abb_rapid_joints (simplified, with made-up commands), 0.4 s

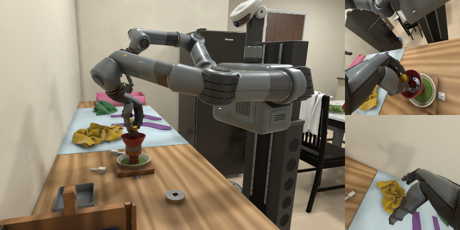R joints 50 134 -43 114 -76 62 -140, 447 -425 1087, -1 0 -100, 87 -50 -1, 96, tips 17 -13 122, 29 106 123, 6 107 125, -13 40 67. L joints 89 19 -62 67 124 -95 -80, 498 -119 965, -1 -1 -100, 86 51 -2, 21, tips 17 -29 123, 26 -69 124, 6 -65 124, -13 -40 66. Torso joints 568. Base. Camera 805 707 1204, -48 -85 -22, -87 49 1
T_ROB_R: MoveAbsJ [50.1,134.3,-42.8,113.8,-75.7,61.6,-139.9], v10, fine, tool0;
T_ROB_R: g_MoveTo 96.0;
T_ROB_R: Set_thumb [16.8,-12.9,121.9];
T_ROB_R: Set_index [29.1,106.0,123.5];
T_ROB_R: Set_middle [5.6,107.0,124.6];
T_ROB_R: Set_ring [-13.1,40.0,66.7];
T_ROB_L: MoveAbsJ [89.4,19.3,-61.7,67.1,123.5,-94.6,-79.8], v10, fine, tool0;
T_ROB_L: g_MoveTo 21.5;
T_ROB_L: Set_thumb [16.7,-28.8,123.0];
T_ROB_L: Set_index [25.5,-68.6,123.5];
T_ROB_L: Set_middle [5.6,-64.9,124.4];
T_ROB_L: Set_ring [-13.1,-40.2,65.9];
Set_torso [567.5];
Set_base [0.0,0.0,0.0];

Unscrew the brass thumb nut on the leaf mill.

T_ROB_R: MoveAbsJ [50.0,134.3,-43.3,113.9,-75.8,61.0,-139.9], v10, fine, tool0;
T_ROB_R: Set_thumb [16.8,-12.7,121.9];
T_ROB_R: Set_ring [-12.9,40.0,66.4];
T_ROB_L: MoveAbsJ [87.8,38.1,-69.0,97.0,111.4,-60.1,-29.1], v300, fine, tool0;
T_ROB_L: g_MoveTo 4.0;
T_ROB_L: Set_thumb [24.1,-76.3,96.1];
T_ROB_L: Set_index [23.5,-47.1,116.4];
T_ROB_L: Set_middle [5.6,-41.9,112.1];
T_ROB_L: Set_ring [-13.2,-40.2,60.7];
Set_torso [570.4];
Set_base [0.1,0.0,0.0];
